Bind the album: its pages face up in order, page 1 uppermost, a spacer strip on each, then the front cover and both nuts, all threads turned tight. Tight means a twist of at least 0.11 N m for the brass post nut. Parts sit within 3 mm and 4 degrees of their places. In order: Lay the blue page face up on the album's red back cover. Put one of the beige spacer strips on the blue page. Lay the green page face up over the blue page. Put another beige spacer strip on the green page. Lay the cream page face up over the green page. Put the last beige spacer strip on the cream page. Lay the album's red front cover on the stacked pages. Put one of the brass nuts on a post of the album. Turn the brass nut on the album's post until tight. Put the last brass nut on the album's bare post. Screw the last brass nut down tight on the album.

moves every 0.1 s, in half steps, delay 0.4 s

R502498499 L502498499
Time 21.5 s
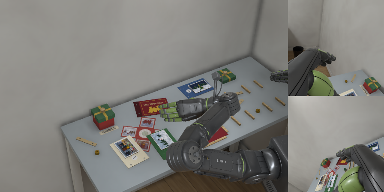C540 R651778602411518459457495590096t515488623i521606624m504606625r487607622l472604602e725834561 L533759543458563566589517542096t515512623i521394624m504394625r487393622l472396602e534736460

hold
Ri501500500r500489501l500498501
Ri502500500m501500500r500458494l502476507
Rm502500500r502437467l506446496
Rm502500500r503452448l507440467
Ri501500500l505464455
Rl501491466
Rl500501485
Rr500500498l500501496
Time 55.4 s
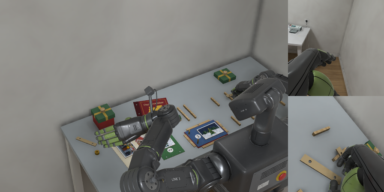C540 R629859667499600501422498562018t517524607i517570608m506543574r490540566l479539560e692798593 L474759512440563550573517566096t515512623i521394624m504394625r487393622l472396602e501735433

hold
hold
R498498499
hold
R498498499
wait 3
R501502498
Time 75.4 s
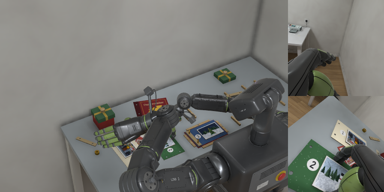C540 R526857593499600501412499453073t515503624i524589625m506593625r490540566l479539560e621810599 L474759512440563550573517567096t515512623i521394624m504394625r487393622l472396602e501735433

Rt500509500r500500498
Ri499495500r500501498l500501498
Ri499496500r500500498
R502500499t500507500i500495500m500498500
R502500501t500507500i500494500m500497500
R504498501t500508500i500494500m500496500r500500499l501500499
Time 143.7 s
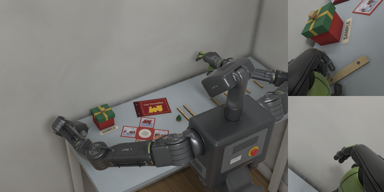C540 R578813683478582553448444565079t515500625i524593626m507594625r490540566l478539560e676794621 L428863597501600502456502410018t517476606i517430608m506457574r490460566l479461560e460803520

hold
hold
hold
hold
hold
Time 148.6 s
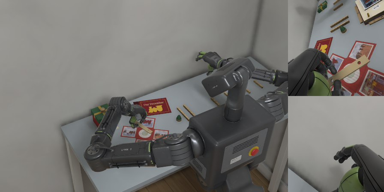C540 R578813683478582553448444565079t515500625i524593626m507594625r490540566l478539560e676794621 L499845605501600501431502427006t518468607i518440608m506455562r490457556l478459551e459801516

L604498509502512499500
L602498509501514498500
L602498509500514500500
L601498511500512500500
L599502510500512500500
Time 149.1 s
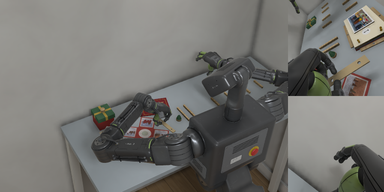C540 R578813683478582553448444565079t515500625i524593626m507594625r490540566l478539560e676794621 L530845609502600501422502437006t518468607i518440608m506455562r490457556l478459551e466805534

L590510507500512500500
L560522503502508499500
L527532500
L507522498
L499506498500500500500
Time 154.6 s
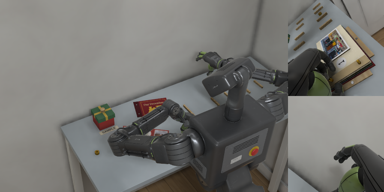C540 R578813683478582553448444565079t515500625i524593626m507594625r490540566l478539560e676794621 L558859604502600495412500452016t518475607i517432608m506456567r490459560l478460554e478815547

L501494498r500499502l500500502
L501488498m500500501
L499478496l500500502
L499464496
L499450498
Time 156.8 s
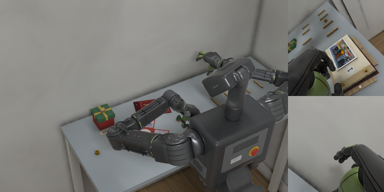C540 R578813683478582553448444565081t515499624i524595625m507595625r490540567l478539560e676794621 L558845604502600495412500452016t517475606i517431608m506457574r490460566l478460559e477808550

Rt500491492i499509493r501560494l491570493
Rt501497496l497538478
Rm500502499r502509495
Ri500499500r501501500 L495498496500498500500
Rt500503503i500498502m500499501 L480494496504492501500
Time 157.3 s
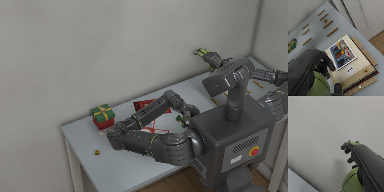C540 R578813683478582553448444565096t514465608i521628608m504628609r486622609l469613596e676794621 L558845604502600495412500452016t517475606i517431608m506457574r490460566l478460559e477808550

R495500496t499500500i501500500m500499500r500499501l500501499 L463488498505486504500
R480506490498500499500t500503502i500499501m500498501 L442480500508478507500
R461518483494498498500t500500499m501500500 L427476502512470508500
R438530476491496495500t500503502i500498501m500499500 L418474501512466508500
R421538471489496495500t500505504i500497502m500498501 L418474501512466508500
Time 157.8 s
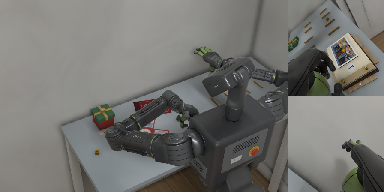C540 R578813683478582553448444565096t515465608i521628608m504629609r488629606l470623586e675794622 L554844604501600497415499447016t517475606i517431608m506457574r490460566l478460559e474808547

R415542469490496497500t500506504i500497502 L418474501515468506500
R416542467490494499500t500504503i500497502e425532522 L418476501515468506500
R416544465490494499500t500495497i500503499m500501500e426530518 L419476499515468506500
R414540467490494499500e421532513 L419474499515466504500
R414540467488496497500e416526511 L418474501516466503500
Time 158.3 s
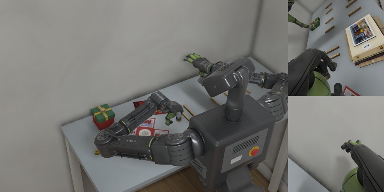C540 R561822677479587546445451568096t515470611i521625610m504627610r488629606l470624585e661803628 L533838605494599508435502424016t517475606i517431608m506457574r490460566l478460559e465803533

R413538469487496494500 L418474501516468503500
R411536468484496489500 L420476502518468503500
R411534468480496484500 L420476502518468503500
R415530471476496481500 L420474502518468501500
R420526475477498479500 L420474502518468501500e492488454
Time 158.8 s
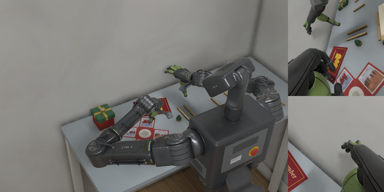C540 R540833669479591536441459570096t515466608i521628609m504628610r488629606l470624585e644809631 L512832607486597518459511410016t517475606i517431608m506457574r490460566l478460559e460801521

R426526476476498476500 L420476502518470501500
R438528478478498477500 L420474504521470500500
R461532484485498485500 L420474504521470498500
R481532493493500494500 L422474502521470498500
R496522499 L424476503521470498500
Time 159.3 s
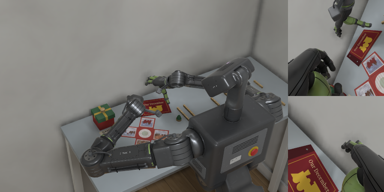C540 R517843661495599516434485574096t515466608i521628609m504628610r488629606l470624585e615809631 L489825608478593529487527405016t517475606i517431608m506457574r490460566l478460559e457798507

R502506501500500500500 L424476503522470496500
L424476503522472496500
R502496499 L430478503520476497500
L452484501513482498500
L473488500509488498500
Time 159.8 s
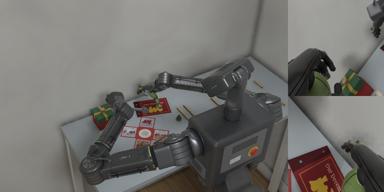C540 R509851658506600506432500574096t515466608i521628609m504628610r488629606l470624585e600808627 L464818609470586541517547413016t517475606i517431608m506457574r490460566l478460559e458798497

hold
L500496500
hold
hold
hold
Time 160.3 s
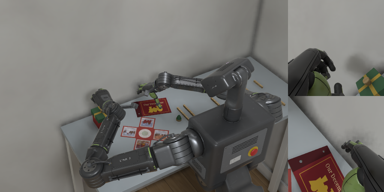C540 R509851658506600506432500574096t515466608i521628609m504628610r488629606l470624585e600808627 L452815610465582546530556423016t517475606i517431608m506457574r490460566l478460559e458799495

hold
L506496500
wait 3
R504516499e500502500
R506536500502498499500e501510496 Le498494501
R506540500e500514494
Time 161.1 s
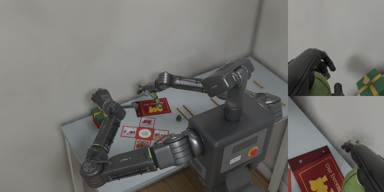C540 R509851658506600506432500574096t515466608i521628609m504628610r488629606l470624585e600808627 L453815610465582546530556423016t517475606i517431608m506457574r490460566l478460559e458799495

R504532499
R502518499 L504498499
hold
hold
hold
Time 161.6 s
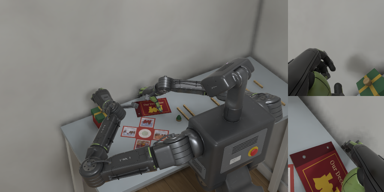C540 R509858658506600507432499573096t515466608i521628609m504628610r488629606l470624585e600809626 L453815610465582546530556423016t517475606i517431608m506457574r490460566l478460559e458798495

hold
hold
R504496499
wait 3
R502500499
R502506499
R502508499
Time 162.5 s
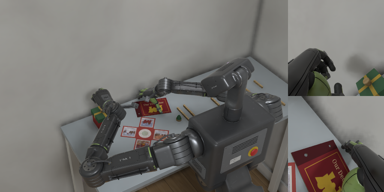C540 R510859658506600507432499573096t515466608i521628609m504628610r488629606l470624585e600811626 L453815610465582546530556423016t517475606i517431608m506457574r490460566l478460559e458798495

R502508499
R502506499502500501500
R502504499
R502504501
R502504501
R502498499
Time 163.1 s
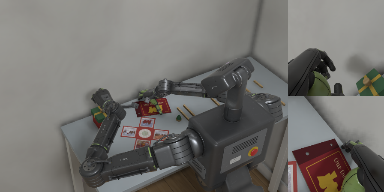C540 R510861658506600507432499573096t515466608i521628609m504628610r488629606l470624585e600811625 L453815610465582546530556423016t517475606i517431608m506457574r490460566l478460559e458798495

hold
hold
Rt500501500
hold
hold
hold
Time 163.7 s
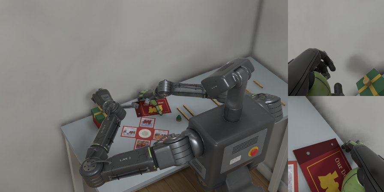C540 R510862658506600508432499573096t515465608i521628609m504628610r488629606l470624585e600812625 L453815610465582546530556423016t517475606i517431608m506457574r490460566l478460559e458798495

R508498502500494500500
R515498506500486500500
R520498510500478500500
R524500511498472499500
R525500514498470499500i500499500
R527500514500472500500
R526500512500472500500m500499501
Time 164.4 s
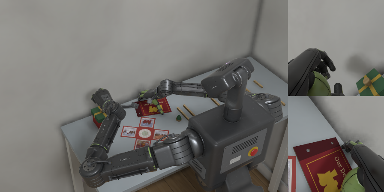C540 R512862659506599508425499566096t515466608i521628609m504628610r488629606l470624585e604812627 L453815610465582546530556423016t517475606i517431608m506457574r490460566l478460559e458798495

R524500511498474501500
R520498510498478501500
R517500507500482500500m500498501
R512500503500490500500t500500501
hold
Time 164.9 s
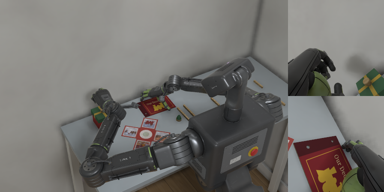C540 R518862663503600509410499544096t515466608i521628608m504630609r488629606l470624585e612811630 L453815610465582546530556423016t517475606i517431608m506457574r490460566l478460559e458798495

Rt499500501m500498502
Ri500499501
R504498501i500499500
R504488501m500497501
R502474501
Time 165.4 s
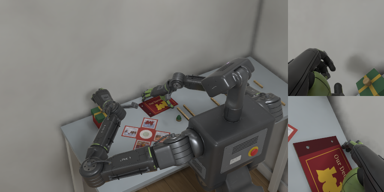C540 R520862664502600509407499536096t515465608i521628609m504629609r488629606l470624585e615810630 L453815610465582546530556423016t517475606i517431608m506457574r490460566l478460559e458798495

R501452498i500501500m500499500
R502438499t501500499m500501499
R502444499m500502499
R501462498
R500480500
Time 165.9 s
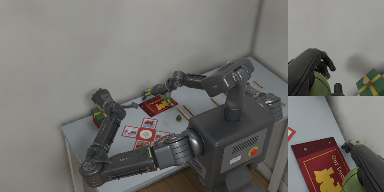C540 R520857664502600509407499536096t514465609i521627609m504627611r488629606l470624585e615808631 L453815610465582546530556423016t517475606i517431608m506457574r490460566l478460559e458798495

R502492501
R502496499
hold
Li501502501
Li502505502
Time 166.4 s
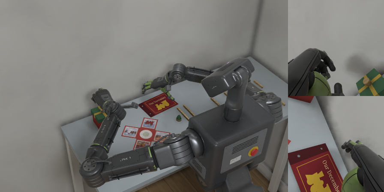C540 R520848664503600509407499536096t516465608i521628609m504628610r488629606l470624585e615805633 L453815610465582546530556423016t517475606i517431608m506457574r490460566l478460559e458798495

Li503509496
Li502509496
Li502508495
Li501508495
Li501508494
Li500507494
Li499507494
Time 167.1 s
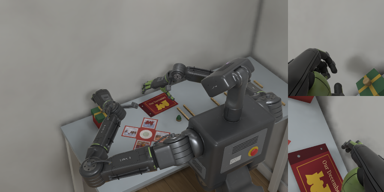C540 R520848664503600509407499536096t516465608i521628609m504628610r488629606l470624585e615805633 L453815610465582546530556423011t517475606i521441605m506457574r490460566l478460559e458798495

Li499506495
Li499506496
Li499505496
Li499505496
Li500505496
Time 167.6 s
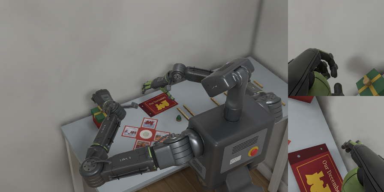C540 R520848664503600509407499536096t516465608i521628609m504628610r488629606l470624585e615805633 L453815610465582546530556423006t517475606i521452597m506457574r490460566l478460559e458798495

Rt500501502i500498502m500497501 Li500505496
Rt500506506i498493507m500473506r499489506l500497503 Li500505496
Rt502512510i496488510m500437496r499448507l502475518 Li499505495
Rt500517511i495482511m502428473r501418480l506435513 Li499505495
Rt499516509i496484508m503449460r503432455l509423480
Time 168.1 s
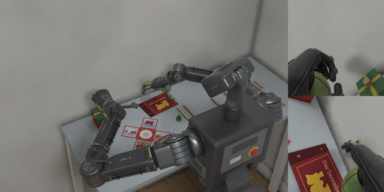C540 R520848664503600509407499536096t516465608i521628609m504628610r488629606l470624585e615805633 L453815610465582546530556423001t517475606i520461590m506457574r490460566l478460559e458798495

Rt500511505l506448458 Li500501499
Rr501494482l503483466
Rt499501501i500499501m500499496r501499493l501499485
Rt499500500r500500495l500500495
Rr500500498l500501497
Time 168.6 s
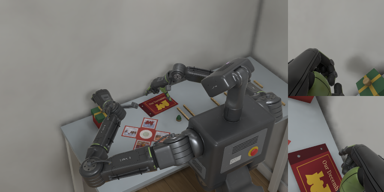C540 R520848664503600509407499536082t516483621i516610622m505549588r489546589l476555597e615805633 L453815610465582546530556423000t517475606i519469583m506457574r490460566l478460559e458798495

Rt500503501i500495502r500500499
R512484501503502503500t500514502i500483500l501500499 L508498502
R527466506507508506500t500514501i500485500 L513496506
R549456510511516512500t500511499i500489494 L519496507501500498500
R567452513516522517500t500507495i501488483 L519496507502502499500
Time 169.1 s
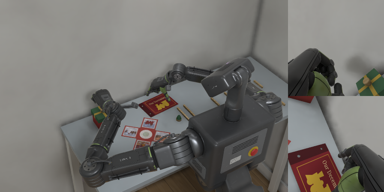C540 R520848664503600509407499536072t515488623i515606624m506544574r490540567l478539560e615805633 L453815610465582546530556423000t517475606i519469583m506457574r490460566l478460559e458798495

R579452517519524520500t500509489i501489484 L520496510502502499500
R579452515519524520500t500511484i501490490e589500495 L522498511
R577452514517524521500t501510487i501497498e584498491 L525498514501500498500
R577450516517526521500t500507495i500499500e579500485 L527498514503502497500
R579450517516526523500i501494498m500500499r500500499l500500499e576500481 L527498514503502497500
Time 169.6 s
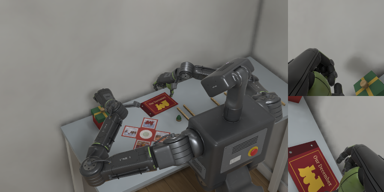C540 R531839667494598519413485547040t515506622i516580613m506544574r490540566l479539560e633805634 L456815612467582547530556423000t517475606i519469583m506457574r490460566l478460559e458800498

R577446516516524525500t500505499i500497500m500499500r500500499l499500500 L524496511
R575448515514522523500t501505497i501496499m500500499l500500499 L518496509501500498500
R571450514514520523500t501499498i500501501m500500501l501500500 L513498506
R555460512511516518500t500500499i500498500m500501500l501500500 L511500505501500498500
R536474506507512512500t500497501i500501501m500500501r500500501l500500501 L511498505502502499500
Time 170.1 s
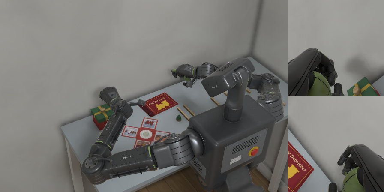C540 R551825672480590538432459561024t516519608i517571607m506544574r490540566l479539559e655805629 L463815616469582548531557424000t517475606i519469583m506457574r490460566l478460559e459803504

R518486503505506506500t500501500i500498500m500500499r500501500 L508498502
R506494500i499502500m500499500r500500501
R501496498500500500500m500500501 L501498498
Ri500502500m500500501
hold
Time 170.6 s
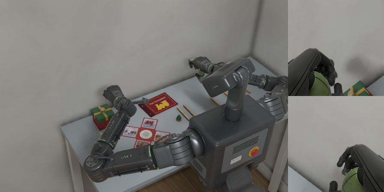C540 R566815675472582550450443566022t516521606i517570607m506544574r490540566l479539559e667804624 L466814618470582550531557424000t517475606i519469583m506457574r490460566l478460559e459804506

hold
hold
R501500498 L499498498
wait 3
Ri503495502l501499502
Ri503492498l501501505
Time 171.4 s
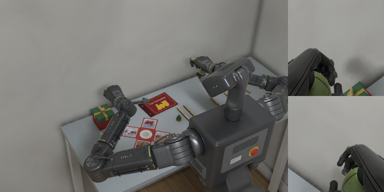C540 R566815675472582550450443565021t517522606i517572607m506543575r490540567l478539560e667804624 L466814618471582550531557424000t517475606i519469583m506457574r490460566l478460559e459804506

Ri503491496l499501506
Ri502491496r500500499l499501506
Ri502492495l499501506
Ri501492495l499502506
Ri500493494l499502506
Ri499493496l499503506
